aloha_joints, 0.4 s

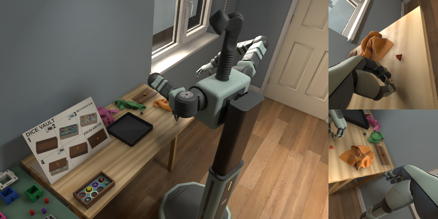R joints 157 67 -10 102 14 -26 -100, 438 -408 212, 0 2 -100, 73 68 2, 81, tips 13 -10 103, 18 89 104, 3 90 105, -11 90 102. L joints 84 -10 44 94 27 43 -31, 384 -103 26, 1 0 -100, -81 58 -1, 14, tips 13 -24 105, 20 -50 105, 5 -51 106, -8 -35 50. Torso joints 826. Base. Camera -529 970 1194, 55 -57 -62, -67 -73 8
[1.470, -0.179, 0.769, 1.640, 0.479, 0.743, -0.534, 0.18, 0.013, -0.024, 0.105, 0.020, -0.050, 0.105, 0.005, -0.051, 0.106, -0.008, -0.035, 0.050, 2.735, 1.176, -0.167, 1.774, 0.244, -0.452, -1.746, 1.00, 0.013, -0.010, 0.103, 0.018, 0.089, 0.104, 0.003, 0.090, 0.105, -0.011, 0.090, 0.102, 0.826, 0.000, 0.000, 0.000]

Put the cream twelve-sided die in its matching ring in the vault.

[1.582, -0.091, 0.871, 1.855, 0.677, 0.801, -0.352, 0.00, 0.013, -0.030, 0.103, 0.020, -0.049, 0.104, 0.005, -0.047, 0.104, -0.008, -0.035, 0.050, 2.736, 1.175, -0.167, 1.775, 0.244, -0.451, -1.745, 1.00, 0.013, -0.010, 0.103, 0.018, 0.089, 0.104, 0.003, 0.090, 0.105, -0.011, 0.090, 0.102, 0.826, 0.000, 0.000, 0.000]
